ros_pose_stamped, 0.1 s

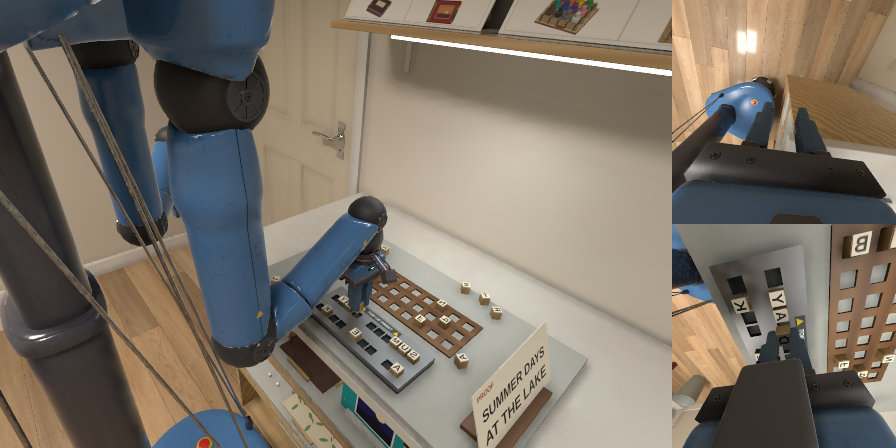R 390 -169 915, 0 0 -100, 100 0 0, 19. L 249 459 919, 0 0 -100, 100 0 0, 34. Base. Camera -104 -613 1502, 59 63 -51, 75 -66 4
right_pose: {position: {x: 0.3902, y: -0.1686, z: 0.9146}, orientation: {x: 0.708, y: 0.706, z: 0.001, w: 0.000}}
right_gripper: {position: 0.0188}
left_pose: {position: {x: 0.2490, y: 0.4589, z: 0.9192}, orientation: {x: 0.706, y: 0.708, z: -0.001, w: 0.002}}
left_gripper: {position: 0.0338}
base: {forward: 0.0000, left: 0.0000, turn_left: 0.000}

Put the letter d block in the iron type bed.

right_pose: {position: {x: 0.3901, y: -0.1686, z: 0.9025}, orientation: {x: 0.710, y: 0.704, z: 0.000, w: 0.000}}
right_gripper: {position: 0.0000}
left_pose: {position: {x: 0.2491, y: 0.4589, z: 0.9192}, orientation: {x: 0.706, y: 0.708, z: -0.001, w: 0.002}}
base: {forward: 0.0001, left: 0.0000, turn_left: 0.000}
